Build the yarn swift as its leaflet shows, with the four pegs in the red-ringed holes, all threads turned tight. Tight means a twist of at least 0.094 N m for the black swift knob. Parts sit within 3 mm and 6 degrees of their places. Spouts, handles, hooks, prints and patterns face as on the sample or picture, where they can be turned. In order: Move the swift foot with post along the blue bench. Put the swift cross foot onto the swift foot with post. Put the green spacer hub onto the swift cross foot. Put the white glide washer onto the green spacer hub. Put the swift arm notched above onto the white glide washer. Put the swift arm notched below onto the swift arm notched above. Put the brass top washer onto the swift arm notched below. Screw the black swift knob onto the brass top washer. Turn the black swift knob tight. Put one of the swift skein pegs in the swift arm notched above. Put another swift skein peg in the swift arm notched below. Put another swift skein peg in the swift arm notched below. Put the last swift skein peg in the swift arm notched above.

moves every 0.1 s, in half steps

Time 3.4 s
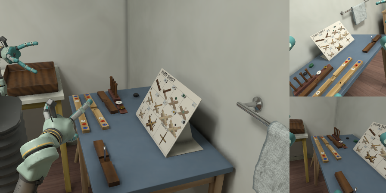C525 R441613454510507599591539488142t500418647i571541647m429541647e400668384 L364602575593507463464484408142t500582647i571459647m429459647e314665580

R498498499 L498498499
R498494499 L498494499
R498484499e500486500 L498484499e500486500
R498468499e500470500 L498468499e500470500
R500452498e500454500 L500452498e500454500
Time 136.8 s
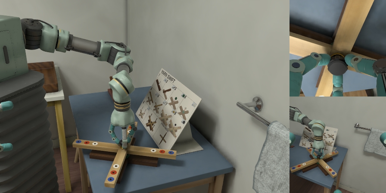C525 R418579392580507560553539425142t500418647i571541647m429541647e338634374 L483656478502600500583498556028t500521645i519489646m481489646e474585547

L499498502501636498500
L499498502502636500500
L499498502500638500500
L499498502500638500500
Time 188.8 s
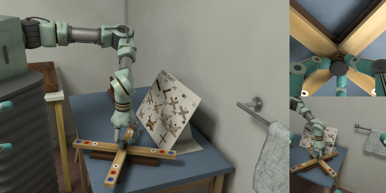C525 R418579391580507560553539425142t500418647i571541647m429541647e338634374 L484656478501600500453500412027t500520646i513486645m476495646e479566541

L495504505500496500500i484525486m535504483
L495502505500480500500
L495500505500474500500t500489496i490512494m519504493
Lt500499500i499499500m499501500
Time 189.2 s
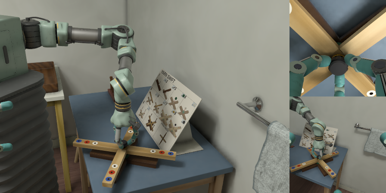C525 R418579392580507560553539425142t500418647i571541647m429541647e338634374 L483656478501600500462500407027t500521647i516487646m478492647e478566542

Lt500501500i498497499m497502500
Lt500502499i500498499m496501500
Lt500503499i501498499m496500499
L497500503t500506500i506497500m495497500
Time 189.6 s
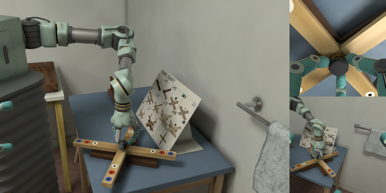C525 R418579391580507560553539425142t500418647i571541647m429541647e339634374 L483656478501600500464500407034t500525646i516484646m473492646e478567542

Lt500506500i508499500m499495500
Lt500503500i507501501m501495500
Lm502496500
Li502501501m502498500
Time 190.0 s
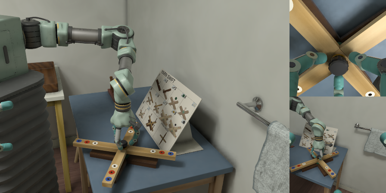C525 R418579392580507560553539425142t500418647i571541647m429541647e338634374 L483656478501600500464500407042t500529646i524485647m474486646e478567542

hold
hold
Li501500500
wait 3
L499482502t500496500i496503500m504502500
L497462505502500500500
L496438517511498495500t500499500i498501499m501500500
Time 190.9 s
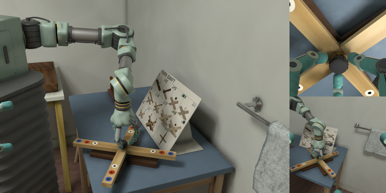C525 R418579392580507560553539425142t500418647i571541647m429541647e338634374 L483654478501600500464500407037t500526646i523487647m477487647e478566542

L492426533520496491500t500494498i492505497m508504497
L490432550532494488500t500498500i499501500m501500500
L487444563540494486500t500494498i492505497m508504497
L486458576544492485500t500502501i502499501m498499501
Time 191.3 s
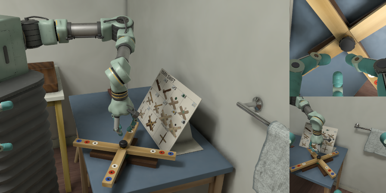C525 R418579392580507560553539425142t500418647i571541647m429541647e338634374 L482644485506599515467516407027t500522645i518490645m482489645e479556541

L486466582546492486500t500502501i503498501
L487472588545490491500m496498502
L487476594546490495500
L487478602545488499500
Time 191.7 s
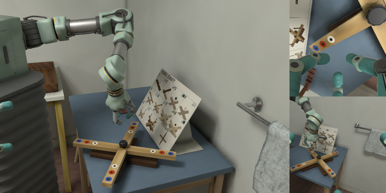C525 R418579391580507560553539425142t500418647i571541647m429541647e338634374 L480639500510591540473541413032t500524646i521488646m479488646e479549537

L486480609542486504500e498488507
L484480615537484509500e494498534
L484482624532484513500e490510560
L483484628525482516500e484514582
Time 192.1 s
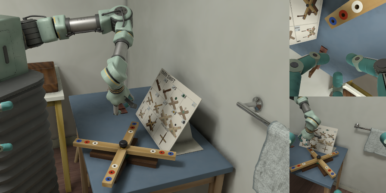C525 R418579391580507560553539425142t500418647i571541647m429541647e338634375 L478635519503580559478559422032t500524646i521488646m479488647e478548542

L484486634519482518500e474522603
L485486636509480520500e461522623
L483488638503480522500e450518630
L483490638499480521500e439518633
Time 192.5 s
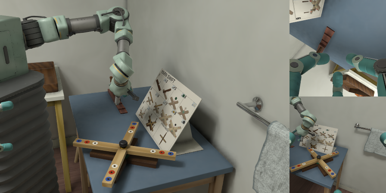C525 R418579392580507560553539425142t500418647i571541647m429541647e339635374 L475633541488575565479562424032t500524646i521488646m479488647e472551562

L482492641497480521500e429518629
L484494640492480518500e415526631
L484494640487480514500e401534630
L483496638479482507500e386542628
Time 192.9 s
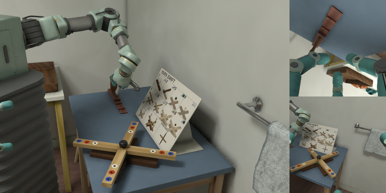C525 R418579392580507560553539425142t500418647i571541647m429541647e338634375 L472632564472576559482556419032t500524646i521488646m479488647e458555584

L480496635474484502500e372548621
L479498631470486495500e362552609
Re502500500 L478500625467486490500e360546593
L480500616465488482500e364536575
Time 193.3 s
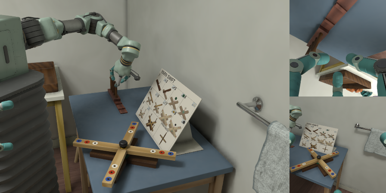C525 R418579392580507560553539425142t500418647i571541647m429541647e338634374 L469633585468585542490541409032t500524646i521488646m479488647e435563603

L481500614466488478500
L483500605466490473500
L483504597466492471500
L483508589467492467500
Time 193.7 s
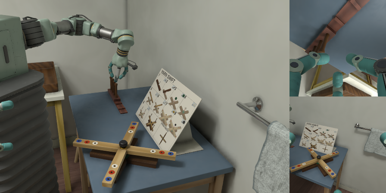C525 R418579392580507560553539425142t500418647i571541647m429541647e339634375 L466634602478595522501522403032t500524646i521488646m479488647e414568612

L484512582467494467500e395552516
L485518572471494466500e407560507
L488526559474496471500e428558500
L491532539484496479500e453548495
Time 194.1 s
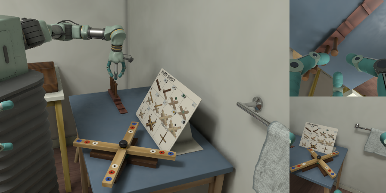C525 R418579392580507560553539425142t500418647i571541647m429541647e339634374 L465637614495600504507504400032t500524646i521488646m479488647e397577614

L494532518
L497522505
L498510499500500498500
hold
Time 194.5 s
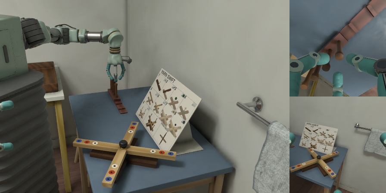C525 R418579392580507560553539425142t500418647i571541647m429541647e339634375 L465642617500600500508500400032t500524646i521488646m479488647e394581613

hold
hold
hold
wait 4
L497514497
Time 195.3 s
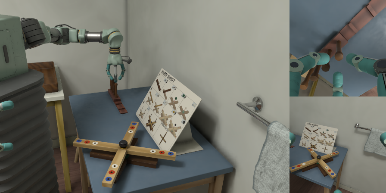C525 R418579392580507560553539425142t500418647i571541647m429541647e338634375 L464642617500600500508500400032t500524646i521488646m479488647e394581613

L499532494
L499554494
L499564496e506536490
L498558499
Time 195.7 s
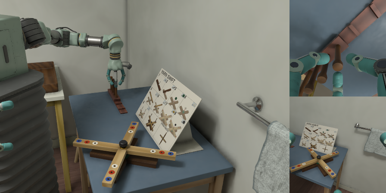C525 R418579392580507560553539425142t500418647i571541647m429541647e339634375 L465651616500600500508500400032t500524646i521488646m479488647e395584613

L498544499
L498524499
hold
hold
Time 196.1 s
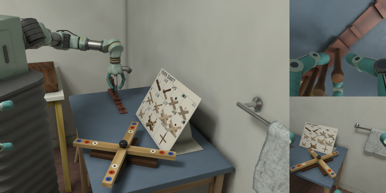C525 R418579392580507560553539425142t500418647i571541647m429541647e339634374 L465655616500600500508500400032t500524646i521488646m479488647e395587612

Lt500496500i497502500m504502500
hold
Lt500496500i496502500m504503500
Lt500496500i496502500m504503500
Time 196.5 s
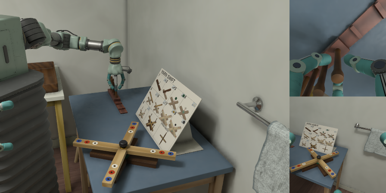C525 R418579392580507560553539425142t500418647i571541647m429541647e339634374 L465656616500600500508500400024t500520646i518490646m483490647e395588612

Lt500496500i496502500m504503500
Lt500496500i496502500m505502500
Lt500496500i496502500m505502500
Lt500496500i496502500m505502500
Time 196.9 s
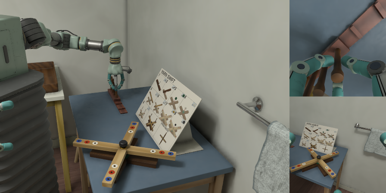C525 R418579392580507560553539425142t500418647i571541647m429541647e339634374 L465656616500600500508500400013t500514646i513492646m488493647e395588612

Lt500496500i496502500m505503500
Li500501500m501501499
Lt500491495i488507493m512507492
Lt500482489i477514483m524514482
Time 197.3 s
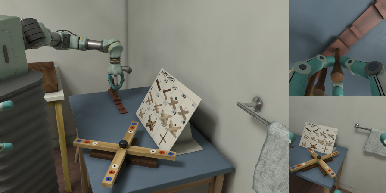C525 R418579392580507560553539425142t500418647i571541647m429541647e339634374 L465656616500600500508500400008t500512646i512493646m491494646e395587612

Lt500476483i469518474m531518473
Lt500477485m530518475
Lm529517475
Li470517476
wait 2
L498484499
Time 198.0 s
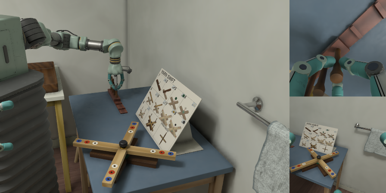C525 R418579392580507560553539425142t500418647i571541647m429541647e339634374 L465656616500600500508500400007t500511645i511494646m492494646e395588612

L498470499
L498448492503500503500
L499432482506500507500e515464509
L502430458515500517500e537448509
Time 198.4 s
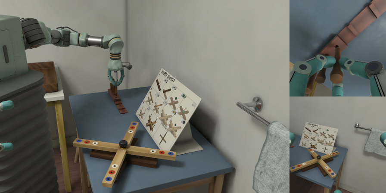C525 R418579392580507560553539425142t500418647i571541647m429541647e339634375 L465648614498600502508502400007t500511645i511494646m492494646e395583613

L504438433522500523500e564432507
L505452414530500530500e591424500
L504462402532500529500e611424489
L505468396534500529500e622430477
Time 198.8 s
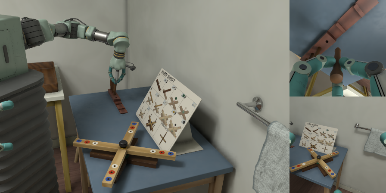C525 R418579392580507560553539425142t500418647i571541647m429541647e339634374 L466640601483597518506519402007t500511645i511494646m492494646e408572613

L503472390535500524500
L504476384536502520500
L503478380537502515500
L502480376538502511500
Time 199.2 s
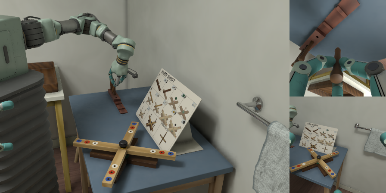C525 R418579392580507560553539425142t500418647i571541647m429541647e339634374 L467636583472588538502540408007t500511645i511494646m492494646e429564606

L503482371536504505500i469516475
Re502500501 L502484370534506498500e639476395
L502484368531506492500
L501484366528506487500
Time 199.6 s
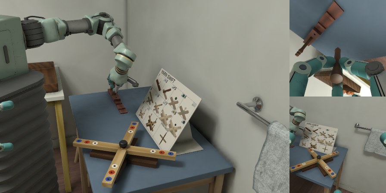C525 R418579392580507560553539425142t500418647i571541647m429541647e339634375 L468633562475579556499557418007t500511645i511493646m492494646e452560591

L501484366522508482500
L499488366517510477500e594492367
L499488366512510474500e583490362
L499490366507510471500e572490358
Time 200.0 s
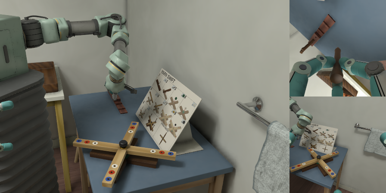C525 R418579392580507560553539425142t500418647i571541647m429541647e339634375 L469631540488575565503565424007t500511645i511493646m492494646e469559569

L499490366503510470500e560484355
L502492368500510469500
L502492368498510469500e539484350
L502494368495510470500e527488353
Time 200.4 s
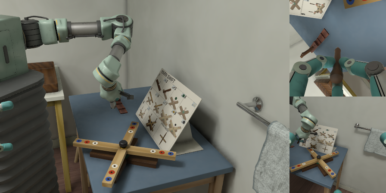C525 R418579392580507560553539425142t500418647i571541647m429541647e339634375 L470630518505575566510565425007t500511645i511493646m492494646e478557545

L500494368491512471500e518494366
L500494370485510475500e509496380
L500496370480510478500e501492390
L503496371473508482500
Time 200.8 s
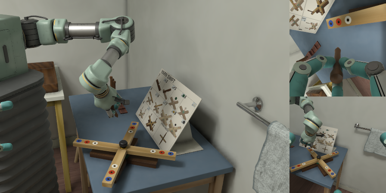C525 R418579391580507560553539425142t500418647i571541647m429541647e338634375 L471630496520578559514557419007t500511645i511493646m492494646e480555524

L503500373470508487500
L504498377466506494500
L505498379463506499500
L506500385462504505500
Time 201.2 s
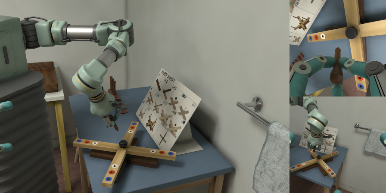C525 R418579391580507560553539425142t500418647i571541647m429541647e339635374 L472631475525587542513540409007t500511645i511493646m492494646e479556513

L507502387461504510500
L506504393461502516500
L506506400459502519500
L507508405460500522500
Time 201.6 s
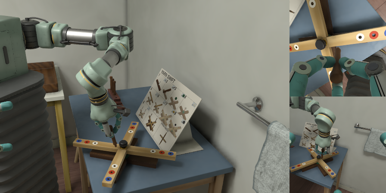C525 R418579391580507560553539425142t500418647i571541647m429541647e339635374 L473632456517596522509521403007t500511645i511493646m492494646e479561510

L507510412461500524500
L507516422465500525500
L506520435469500524500
L504526458480500518500e493554498
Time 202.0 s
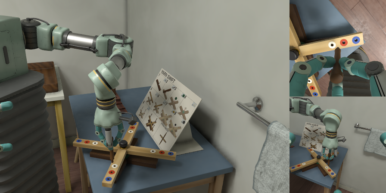C525 R418579391580507560553539425142t500418647i571541647m429541647e339635374 L474635442503600504508503400007t500511645i511493646m492494646e479570510

L500526477
L499520494495500503500
L498510500
hold
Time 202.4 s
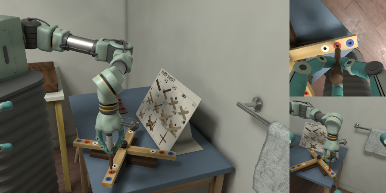C525 R418579391580507560553539425142t500418647i571541647m429541647e339634375 L474639440500600500508500400007t500511645i511493646m492494646e478575510

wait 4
L499498504t501479486i469517474m529516476
hold
L501498504
hold
hold
hold
L497502503
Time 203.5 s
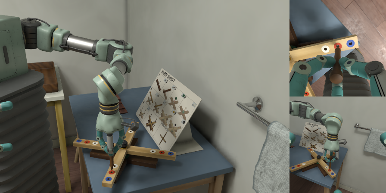C525 R418579391580507560553539425142t500418647i571541647m429541647e339634375 L475639441500600500508500400007t500511645i511493646m492494646e478575511

L497508503501500498500
L497512503
L497512503
L499508502
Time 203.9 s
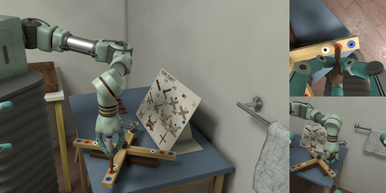C525 R418579391580507560553539425142t500418647i571541647m429541647e339634375 L474641441501600501508501400007t500511645i511493646m492494646e478576510

L499506502
L498506500
L498508500502500500500
L498512499506500499500
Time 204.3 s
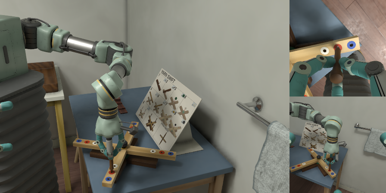C525 R418579391580507560553539425142t500418647i571541647m429541647e339634375 L474643440501600501508501400007t500511645i511493646m492494646e478577510

L497514497508500498500
L497518495510500498500
L497518495510500498500
L500520498508500498500
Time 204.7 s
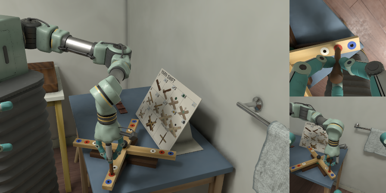C525 R418579391580507560553539425142t500418647i571541647m429541647e339634375 L474646439502600507508507401007t500511645i511493646m492494646e477577506

L498518500
L499518502
L499520504
L501522506
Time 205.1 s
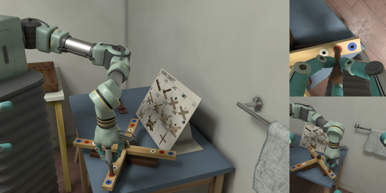C525 R418579391580507560553539425142t500418647i571541647m429541647e339634375 L474648439503600508508508401007t500511645i511493645m492494646e476578504

L501526506
L500522506
L500520506
hold
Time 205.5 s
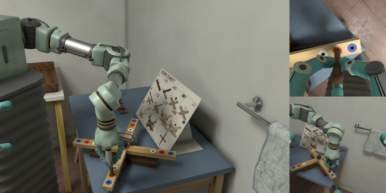C525 R418579391580507560553539425142t500418647i571541647m429541647e339634375 L474649439503600508508507401006t500511645i511493645m492494645e476579504

L500520506t500478486i471517477m529517476
hold
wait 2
L498504509498500500500
L499490511496500501500
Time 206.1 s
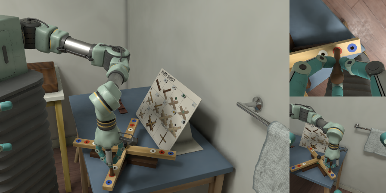C525 R418579391580507560553539425142t500418647i571541647m429541647e339634375 L474649439503600507508507401006t500511645i511494645m492495645e476579504

L501480512488500503500
L500474515484502504500
L495478514486504503500
L488486511494508501500
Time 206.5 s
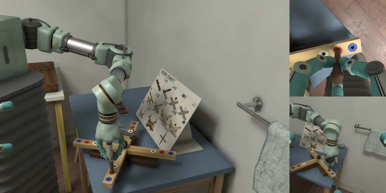C525 R418579392580507560553539425142t500418647i571541647m429541647e339634375 L474646441502600501507501400007t500511645i511494645m492495645e477579510

L483494506500510500500
L483496504500512500500t500483490i477513484m523514483
Lt500494497i491505495m508505495
L493498504t500501500i501500500m499500500
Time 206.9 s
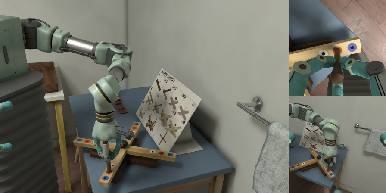C525 R418579391580507560553539425142t500418647i571541647m429541647e339634375 L472646441502600501501501400008t500512645i512493646m491494646e477579510

L497498505500502500500t500502500i501499500m499499500
Lt500503500i502498500m498499500
Lt500503499i503498499m497498499
Lt500508500i507496500m491495500
